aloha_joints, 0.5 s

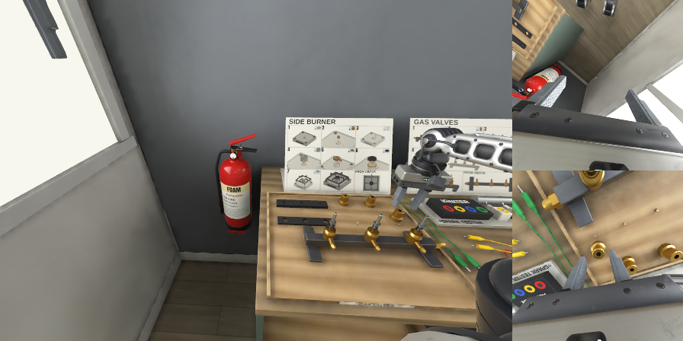R joints 64 101 -77 76 -82 80 -163, 270 -652 82, 0 1 -100, 66 75 0, 41. L joints 147 3 -133 45 -27 111 -150, 455 100 476, 0 0 -100, 0 100 0, 110. Torso joints 429. Base. Head -29 32. Camera 119 -43 464, 75 -41 -52, -48 -88 0
[2.568, 0.058, -2.329, 0.780, -0.475, 1.936, -2.614, 1.00, 1.125, 1.756, -1.342, 1.333, -1.437, 1.390, -2.846, 0.37, 0.429, 0.000, 0.000, 0.000, -0.501, 0.551]

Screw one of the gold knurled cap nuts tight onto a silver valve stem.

[2.568, 0.057, -2.329, 0.780, -0.475, 1.936, -2.614, 1.00, 1.113, 1.744, -1.362, 1.320, -1.431, 1.355, -2.851, 0.37, 0.429, 0.000, 0.000, 0.000, -0.501, 0.551]
